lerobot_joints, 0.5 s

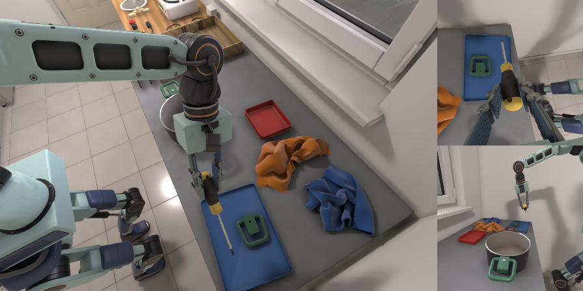R joints 42 33 38 90 -42 81 -85, 473 -232 220, -23 -35 -91, -97 0 25, 32. Torso joints 329. Base. Camera 436 -413 680, 20 49 -85, 87 -49 -7
{"j1.pos": 41.7, "j2.pos": 32.8, "j3.pos": 38.4, "j4.pos": 89.7, "j5.pos": -42.5, "j6.pos": 80.7, "j7.pos": -85.2, "grip.pos": 23, "t1.pos": 329.1, "forward.pos": 0.0, "left.pos": 0.0, "turn_left.pos": 0.0}

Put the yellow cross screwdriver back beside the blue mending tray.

{"j1.pos": 29.8, "j2.pos": 40.5, "j3.pos": 26.9, "j4.pos": 104.2, "j5.pos": -65.8, "j6.pos": 68.3, "j7.pos": -46.7, "grip.pos": 0, "t1.pos": 329.5, "forward.pos": 0.0, "left.pos": 0.0, "turn_left.pos": 0.0}
